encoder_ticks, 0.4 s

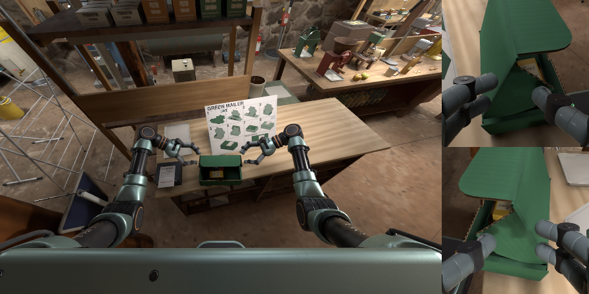R joints 25 9 72 65 -103 -8, 521 -118 1016, -12 82 -56, 97 21 10, 35, tips 0 -26 145, 12 26 147, -12 26 147. L joints 22 10 75 66 -102 -6, 516 122 1015, -9 -82 -56, -98 18 -11, 34, tips 0 24 145, 12 -24 146, -12 -30 146. Torso joints 865. Base. Head 0 53. Camera 128 0 1618, 60 0 -80, 0 -100 0
2328,2155,2869,2791,876,1961,35,0,-26,145,12,26,147,-12,26,147,2303,2165,2905,2800,891,1981,34,0,24,145,12,-24,146,-12,-30,146,865,0,0,2048,2048,2652

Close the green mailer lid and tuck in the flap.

2358,2132,2811,2750,866,1838,36,0,-27,146,12,26,147,-12,26,147,2332,2139,2846,2760,879,1863,35,0,26,145,12,-25,147,-12,-26,147,865,0,0,2048,2047,2652
